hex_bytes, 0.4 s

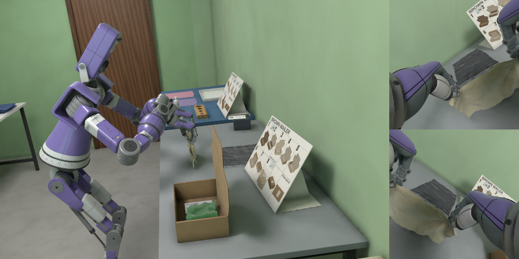R -74 628 1649, 17 98 2, 98 -17 10, 0, tips 17 40 125, 23 52 126, 8 48 126, -13 47 121. L -86 628 1822, 17 99 2, -98 17 -11, 0, tips 16 -41 125, 23 -52 126, 8 -48 126, -13 -47 122. Base. Camera 779, -3 33 95, 100 9 0

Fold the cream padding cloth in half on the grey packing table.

805757881800800800FFF8008008008008008008008008008008008007FE8A687D800800800FFF800800800800800800800800800800800800800800800
